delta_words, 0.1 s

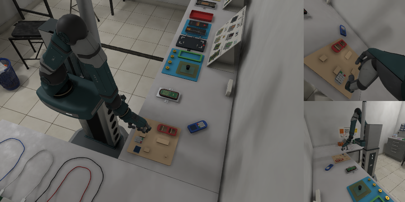R -54 987 554, -1 100 -6, 95 -1 -31, 26, tips 16 19 107, 17 75 108, 6 43 74. Base. Camera 1863, 1 80 60, 100 -1 0

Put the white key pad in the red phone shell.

R left 4 down 47 near 5 tipaway 0 close 1t500500500i499500500m500500500 B500500500
